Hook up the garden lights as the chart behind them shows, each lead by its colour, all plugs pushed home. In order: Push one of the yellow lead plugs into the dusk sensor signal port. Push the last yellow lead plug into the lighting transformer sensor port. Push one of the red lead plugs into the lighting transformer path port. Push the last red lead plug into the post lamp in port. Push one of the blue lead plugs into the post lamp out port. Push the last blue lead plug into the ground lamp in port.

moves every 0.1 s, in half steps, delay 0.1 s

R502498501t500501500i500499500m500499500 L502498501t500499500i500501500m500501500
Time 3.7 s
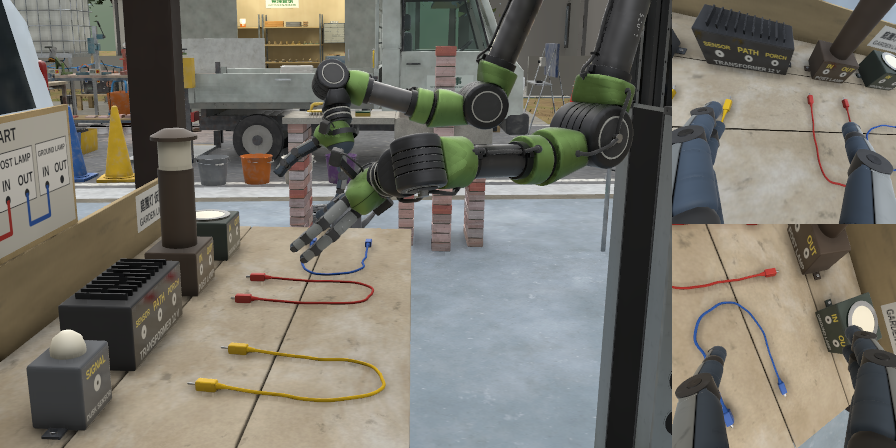C513 R485570658452584475415462536126t500425646i512574647m488574647e582531684 L489570552426562526520484597126t500575645i512426647m488426647e602533563

R504498501502494507500t500509500i500491500m500491500 L501498498492504506500t500491500i500509500m500509500
R506498502506484518500t500512500i500488500m500488500 L501498496478512513500t500488500i500512500m500512500
R513496503511470530500t500511500i500489500m500489500 L503498481463522521500t500489500i500511500m500511500
R520492507516456540500t500510499i500490499m500490499 L503498463448530527500t500489500i500511500m500511500
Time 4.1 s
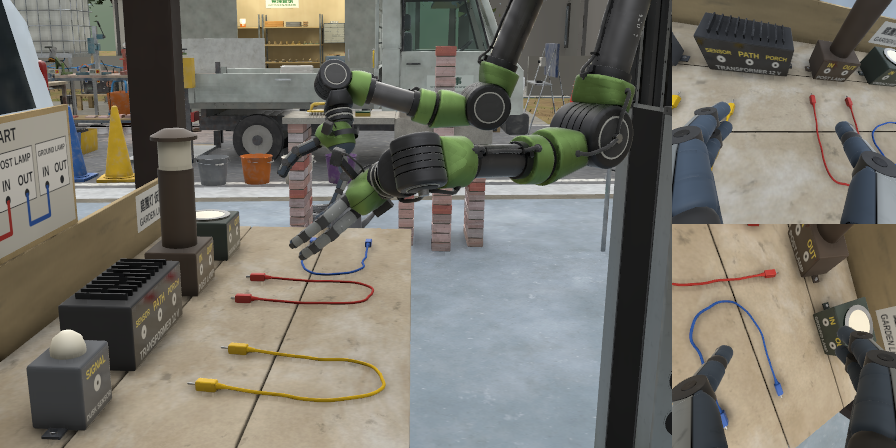C513 R485570659449582474415457531112t500435646i512564647m488564647e583531684 L489570551424561524524491597112t500565646i512436647m488436647e602533563

R529486512520446544500t500511500i500489500m500489500 L506496434439536531500t500489500i500511500m500511500
R535480517523440544500t500511500i500489500m500489500 L509496407434540530500t500489500i500511500m500511500
R540474521529438540500t500512500i500488500m500488500 L517492380432542526500t500489500i500511500m500511500
R543470524532436536500t500511500i500489500m500489500 L524490359435542520500t500489500i500511500m500511500
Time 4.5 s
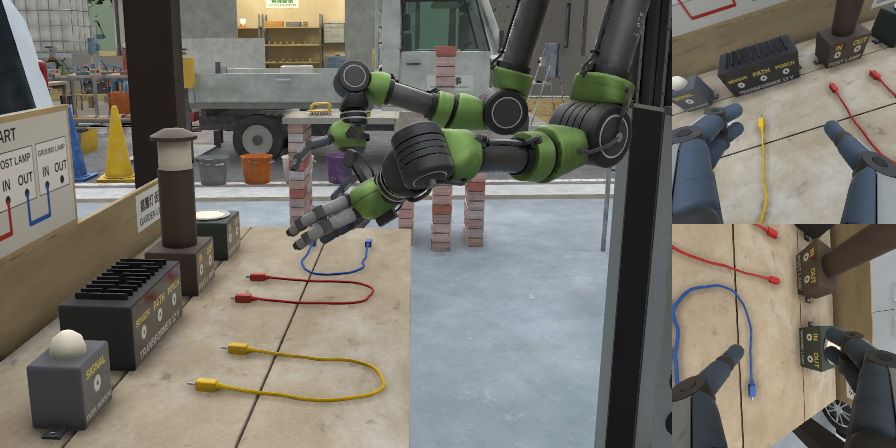C513 R489568660439572465424435500087t500447646i512551647m488551647e593534684 L489569540419555520541529586087t500553646i512449647m488449647e601532561

R543464527534436532500t500511500i500489500m500489500 L533486349439542516500t500489500i500511500m500511500
R544462532537434527500t500511500i500488500m500488500 L542484344444540510500t500489500i500511500m500511500
R541460535539434523500t500512500i500489500m500489500 L554480346449538507500t500489500i500512500m500512500
R538458538541434520500t500509498i500493499m500493499 L563478348452534504500t500495499i500504499m500504499
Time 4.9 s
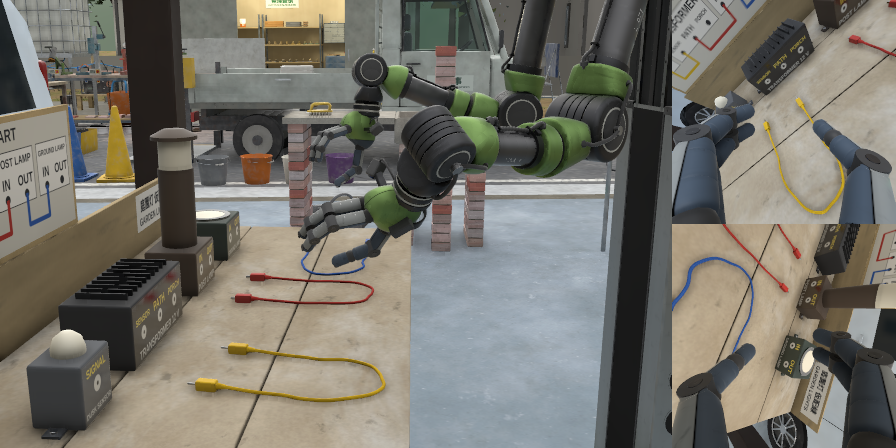C513 R496562665441568456444427461060t500461646i512538647m488538647e601536685 L495567515419554521555559559061t500540646i512461647m488461647e596529551

R533458539544436519500t500503500i500497500m500497500 L573476354455532501500t500483497i500513498m500513498
R527460539547438519500t500508498i500493499m500493499 L580476358456532499500t500496499i500503499m500503499
R521462540548438521500t500518496i500486497m500486497 L591474364452530498500t500485497i500512498m500512498
R516464537550440519500t500506499i500496499m500496499 L600472372446528501500t500505501i500498501m500498501
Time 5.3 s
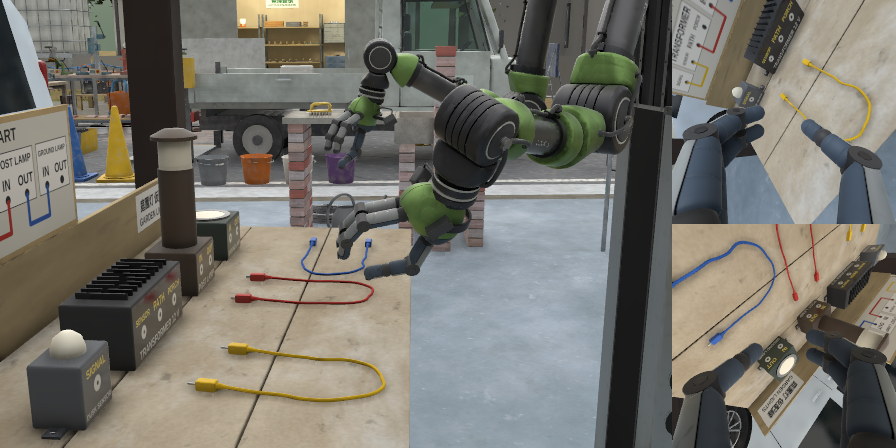C513 R501555671450573454473436428043t500470645i512530646m488530646e604536685 L507564490422559522563571530040t500528644i512471646m488471646e594524540

R511468536550442519500t500494502i500504501m500504501 L609472380438528502500
R505470534551442518500 L615472388431528501500
R501474533554444514500 L623472397426530497500
R495474530556444514500 L626470406423530492500
